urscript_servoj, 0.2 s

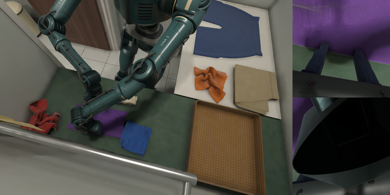R joints 62 19 -90 89 42 -64 55, 502 -2 807, 40 18 -90, 40 -91 -1, 65. L joints 76 -5 -110 32 89 -64 -119, 611 39 803, 15 6 -99, -33 94 0, 48. Torso joints 420. Base. Camera 571 290 1530, -33 -13 -93, -48 88 5
servoj([1.0741, 0.3403, -1.5710, 1.5587, 0.7351, -1.1182, 0.9562]) # right
rq_move(104) # right
servoj([1.3294, -0.0850, -1.9171, 0.5641, 1.5609, -1.1119, -2.0811]) # left
rq_move(145) # left
set_torso([0.420])
set_base([0.000, 0.000, 0.0000])

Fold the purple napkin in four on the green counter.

servoj([1.0902, 0.3054, -1.5548, 1.5107, 0.8379, -1.1925, 0.9309]) # right
rq_move(137) # right
servoj([1.3206, -0.0911, -1.9169, 0.5461, 1.5631, -1.1116, -2.0911]) # left
set_base([0.000, 0.000, -0.0002])
